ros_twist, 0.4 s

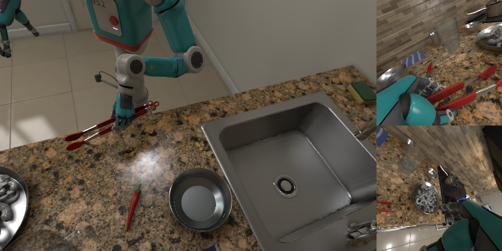R 362 12 305, 0 0 -100, 100 0 0, 63, tips 10 -8 81, 14 69 82, 3 70 83, -8 70 80, -19 69 68. L 336 172 91, 34 -35 -88, -72 -69 0, 23, tips 10 -15 82, 14 -48 83, 2 -48 83, -8 -48 80, -18 -45 72. Camera 612 463 632, -55 -16 -82, -40 91 9

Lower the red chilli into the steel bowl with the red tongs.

right_twist: {linear: {x: 0.000, y: 0.000, z: 0.000}, angular: {x: 0.00, y: 0.00, z: 0.00}}
right_gripper: {position: 0.063}
right_thumb: {thumb_x: 0.000, thumb_y: 0.000, thumb_z: 0.000}
right_index: {index_x: 0.000, index_y: 0.000, index_z: 0.000}
right_middle: {middle_x: 0.000, middle_y: 0.000, middle_z: 0.000}
right_ring: {ring_x: 0.000, ring_y: 0.000, ring_z: 0.000}
right_little: {little_x: 0.000, little_y: 0.000, little_z: 0.000}
left_twist: {linear: {x: 0.026, y: 0.104, z: 0.045}, angular: {x: 0.11, y: 0.07, z: 0.65}}
left_gripper: {position: 0.009}
left_thumb: {thumb_x: 0.000, thumb_y: 0.000, thumb_z: 0.000}
left_index: {index_x: 0.000, index_y: 0.000, index_z: 0.000}
left_middle: {middle_x: 0.000, middle_y: 0.000, middle_z: 0.000}
left_ring: {ring_x: 0.000, ring_y: 0.003, ring_z: 0.000}
left_little: {little_x: 0.000, little_y: 0.000, little_z: 0.000}
